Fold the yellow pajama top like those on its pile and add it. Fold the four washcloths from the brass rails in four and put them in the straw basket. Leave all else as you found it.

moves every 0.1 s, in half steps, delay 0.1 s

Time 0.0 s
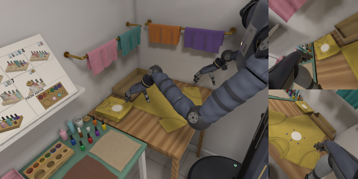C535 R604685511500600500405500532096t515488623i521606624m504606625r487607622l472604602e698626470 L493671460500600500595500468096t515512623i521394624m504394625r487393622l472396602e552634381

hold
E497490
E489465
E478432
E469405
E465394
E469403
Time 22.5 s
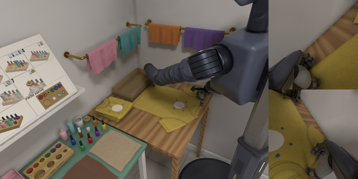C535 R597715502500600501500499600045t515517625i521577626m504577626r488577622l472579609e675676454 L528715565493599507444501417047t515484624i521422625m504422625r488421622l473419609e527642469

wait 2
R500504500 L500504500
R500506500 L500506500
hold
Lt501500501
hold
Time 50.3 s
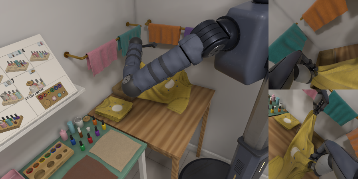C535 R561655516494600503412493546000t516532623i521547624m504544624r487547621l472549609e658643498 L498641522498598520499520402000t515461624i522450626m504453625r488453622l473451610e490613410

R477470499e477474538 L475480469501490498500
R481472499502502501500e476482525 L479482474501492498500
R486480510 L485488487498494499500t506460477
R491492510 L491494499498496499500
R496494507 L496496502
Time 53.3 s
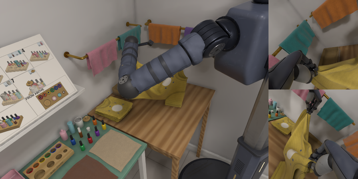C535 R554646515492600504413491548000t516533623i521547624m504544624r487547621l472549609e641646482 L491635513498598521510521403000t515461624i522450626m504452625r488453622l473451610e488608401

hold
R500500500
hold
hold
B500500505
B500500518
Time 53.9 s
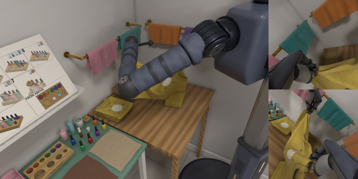C535 R554646515492600505413491548000t516533623i521547624m504544624r487547621l472549609e641646482 L491635513498598521510521403000t515461624i522450626m504452625r488453622l473451610e488608401

L499500497 B500500535
R498498496 L496500495 B500500551
R496498495 B500500562
B500500568
R500500497 L500498497 B500500569
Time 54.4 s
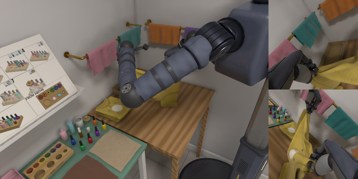C535 R541646505492600503407491535000t516533623i521547624m504544624r487547621l472549609e632646484 L479635495495598520523521405000t515461624i522450626m504452625r488453622l473451610e492607383

B500500565
B500500555
R501500502 L503500503 B500500541
B500500525
R501500504
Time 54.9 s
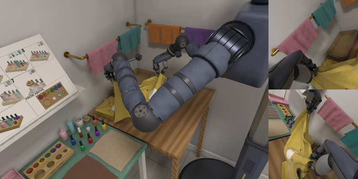C535 R525646487491600502402491516000t516533623i521547625m504544624r487547621l472549609e618646485 L466635464491598519542521412000t515461624i522450626m504452625r488453622l473451610e503607356

R503500505 L502500506
hold
hold
hold
hold
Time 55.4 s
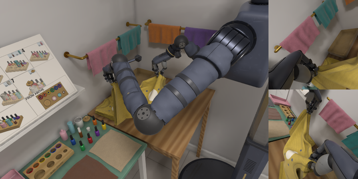C535 R524646485491600501401491513000t516533623i521547625m504544624r487547621l472549609e617646485 L465635461491598519545521413000t515461624i522450626m504452625r488453622l473451610e504608355

hold
hold
hold
R502500503 L502500503 B500500501
L502500506 B500500503
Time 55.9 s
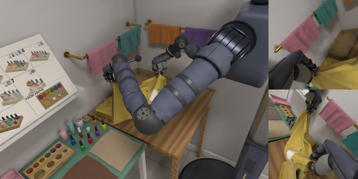C535 R524646485491600501401491513000t516533623i521547625m504544624r487547621l472549609e617646485 L465635460491598519545521413000t515461624i522450626m504452625r488453622l473451610e503608355

R503500505500502500500 L503500508500502500500 B500500507
R505498507 L503500508 B500500510
R507498507500502500500 L503500512500502500500 B500500512
R508500509500504500500 L505500518500504500500 B500500514
R510500515500504500500 L507500522500504500500 B500500517
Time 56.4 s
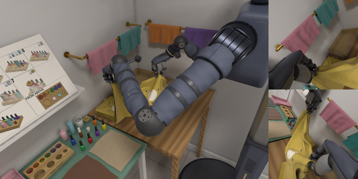C535 R523646484491600501401491512000t516533623i521547625m504544624r487547621l472549609e616647486 L465635459491598519546521414000t515461624i522450626m504452625r488453622l473451610e505609354

R512500519500506500500 L507498526500504500500 B500500519
R514500519500506500500 L508498532500506500500 B500500520
R518500522500506500500 L511500538500508500500 B500500521
R519500524500508500500 L512500541500508500500 B500500523
R519500526500508500500 L510498543500508500500 B500500524
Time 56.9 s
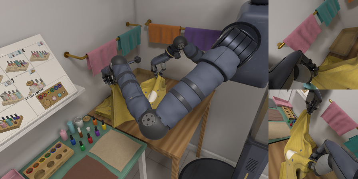C535 R522646482491600501401491510000t516533623i521547625m504544624r487547621l472549609e614647487 L464635456490598518547521414000t515461624i522450626m504452625r488453622l473451610e507612353

R520500528502508499500 L510498544500508500500 B500500524
R520500530502508499500 L511500548500508500500 B500500523
R519500531500510500500 L513500549500508500500 B500500523
R521500530500510500500 L514498549501508502500 B500500522
R520498530500508500500 L512498547501508502500 B500500521
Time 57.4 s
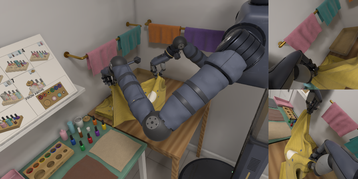C535 R521646481491600501401491509000t516533623i521547625m504544624r487547621l472549609e613648488 L464635455490598518548520415000t515461624i522450626m504452625r488453622l473451610e510615355

R519498529500508500500 L513500545500508500500 B500500519
R520500527500508500500 L511500543500508500500 B500500518
R518502525500508500500 L510500541502508499500 B500500516
R516500524500506500500 L508498538502508499500 B500500513
R514498520500506500500 L510500533500506500500 B500500510
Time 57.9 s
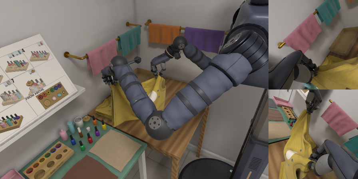C535 R522646482491600501401491510000t516533623i521547625m504544624r487547621l472549609e613649490 L464635456490598518548521415000t515461624i522450626m504452625r488453622l473451610e512616357

R513500519499506498500 L508500529500504500500 B500500508
R509500514 L506498523500504500500 B500500505
R508500510500504500500 L506498517
R507500508 L504500513500502500500
R504498507 L504500511500502500500
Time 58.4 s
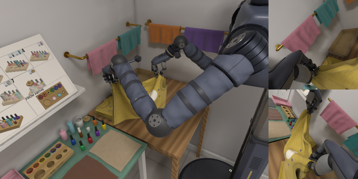C535 R523646484492600501401492511000t516533623i521547625m504544624r487547621l472549609e613650491 L465635459491598519546521414000t515461624i522450626m504452625r488453622l473451610e512617360

R502498506 L503500508
hold
hold
hold
hold
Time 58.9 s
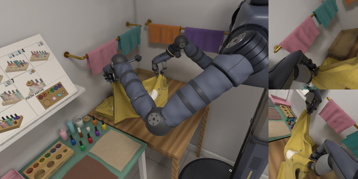C535 R524646486491600501401491513000t516533623i521547625m504544624r487547621l472549609e614650492 L465635461491598519545521413000t515461624i522450626m504452625r488453622l473451610e512617361

hold
hold
hold
hold
hold
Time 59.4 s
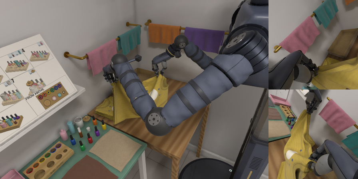C535 R524646485491600501401491513000t516533623i521547625m504544624r487547621l472549609e614650492 L465635461491598519545521413000t515461624i522450626m504452625r488453622l473451610e512617361

hold
hold
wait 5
R499492504e496498512 L500494500500498500500
R497484510500502500500e489494525 L501488502501496502500
R495476516e484488539 L499482503503494501500
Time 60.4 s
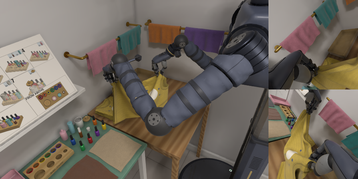C535 R524645486491600501401491513000t516533623i521547625m504544624r487547621l472549609e614649492 L465635461491598519546521414000t515461624i522450626m504452625r488453622l473451610e512617361

R494472521503502501500e479484549 L499478503503492501500
R493466523503504501500e476480555 L497474503503490503500
R492464526501504502500e474476555 L497472505503490503500
R490462527501504502500e474472553 L497472503503490503500
R489464529503504501500e476476540 L499472503505490503500
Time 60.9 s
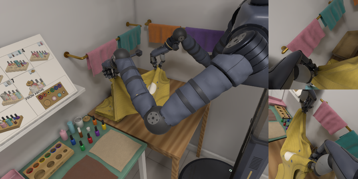C535 R522638491490599503402490515000t516533623i521547625m504544624r487547621l472549609e608645505 L465629461488597520551524417000t515461624i522450626m504452625r488453622l473451610e511616362

R489468529503504501500 L499474503505488503500
R489470531 L497478503503488503500
R489474531501504502500 L497480503503490503500
R488476532503504501500 L499482504503490503500
R488480532503504501500 L499484504503488503500
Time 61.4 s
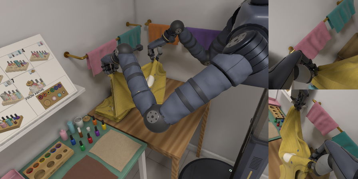C535 R519629500489599505403488519000t516533623i521547625m504544624r487547621l472549609e602640512 L464622462483596523559529425000t514460624i522450626m504452626r488453622l473451610e511616364

R488480534503504501500 L497486505504488505500
R489484535503504503500 L497488505504490505500
R487486536503504503500 L499490504503490503500
R485486537501504504500 L499490504503488503500
R484486535501504504500 L499490504503488503500
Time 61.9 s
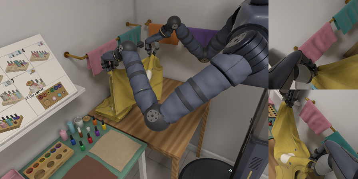C535 R515625509488599508403486522000t516533623i521547625m504544624r487547621l472549609e599637516 L463619464477594524565533432000t514460624i522450626m504452626r488453622l473451610e511617367

R485488537503504503500 L497490505504490505500
R486488539503504503500 L497490503504490505500
R486490539503504503500 L499492504503488503500
R484490541501504504500 L499494504503488503500
R483492542502504506500 L498494507503490503500
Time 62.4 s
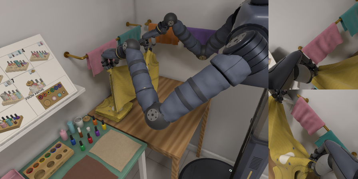C535 R511622520485598510405483525000t516533623i521547625m504544624r487547621l472549609e598634520 L462616465471593524571538440000t514460624i522450626m504452626r488453622l473451610e512619370

R483494542504504505500 L498494507504490505500
R484496539503504503500 L499496504504490505500
R486496534503504501500 L499498504501490504500
R490496527 L499498503501492502500
R492498520501502502500 L499498503501494502500
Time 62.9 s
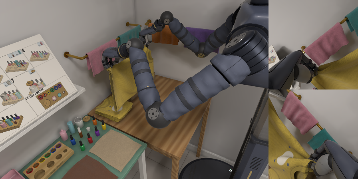C535 R506620530483598512406480528000t516533623i521547625m504544624r487547621l472549609e597631523 L461615467466591524574542448000t514460623i522450626m504452626r488453622l473451610e513620373

R495500510
hold
hold
hold
hold
